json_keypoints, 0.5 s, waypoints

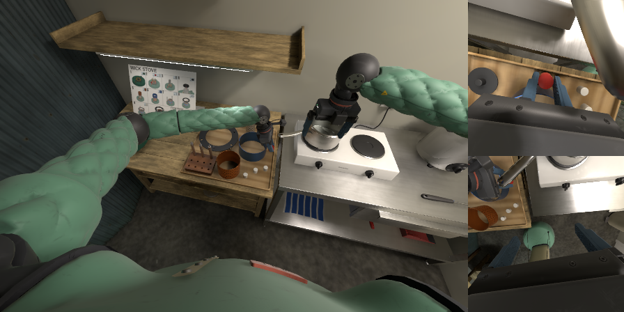R 586 -260 1124, 0 0 -100, 0 -100 0, 110. L 731 -135 865, -5 -39 -92, -99 14 0, 29. Base. Camera 139 3 1556, 60 6 -80, 9 -100 0
{"right": {"points": [586.4, -260.0, 1244.3, 586.2, -195.0, 1124.3, 586.2, -325.0, 1124.2]}, "left": {"points": [736.9, -88.6, 975.8, 706.7, -132.0, 865.4, 755.0, -138.7, 865.6]}, "base": [0.0, 0.0, 0.000]}

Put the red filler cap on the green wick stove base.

{"right": {"points": [586.7, -260.3, 1244.0, 586.4, -195.4, 1123.9, 586.4, -325.4, 1124.0]}, "left": {"points": [738.6, -69.9, 1035.8, 721.5, -120.4, 927.9, 741.4, -123.2, 927.9]}}
